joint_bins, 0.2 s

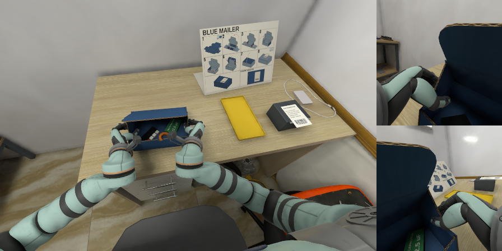R joints 20 15 -46 118 -12 -109 164, 474 -99 98, 80 28 -54, 39 -91 11, 0, tips 14 32 104, 20 46 107, 4 42 105. L joints 27 34 -50 123 2 -98 165, 488 110 99, 70 -47 -55, -61 -79 -9, 26, tips 13 -20 104, 17 -60 106, 3 -56 105. Torso joints 221. Base. Head -12 47. Camera 146 -16 573, 55 -14 -82, -20 -98 3

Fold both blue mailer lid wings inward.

128 128 128 128 128 128 128 0 128 128 128 128 126 127 127 129 129 116 125 132 137 121 127 120 192 128 136 128 128 117 126 128 118 128 128 128 128 128 128 128
